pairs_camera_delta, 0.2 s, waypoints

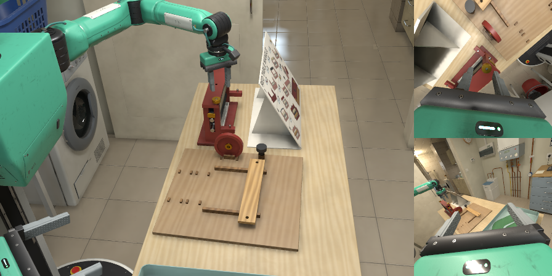R -207 170 699, 79 -27 55, 60 54 -60, 110. L 43 -177 1466, 7 80 59, -92 29 -28, 45. Base. Camera 984, -7 -80 -60

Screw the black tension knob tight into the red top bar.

R: position x=+0 y=+0 z=+0 rotation rx=+0.0 ry=+0.0 rz=-0.1 | L: position x=+37 y=+29 z=-31 rotation rx=-0.4 ry=-4.8 rz=-3.5 | base forward=+0 left=+0 turn_left=+0.0
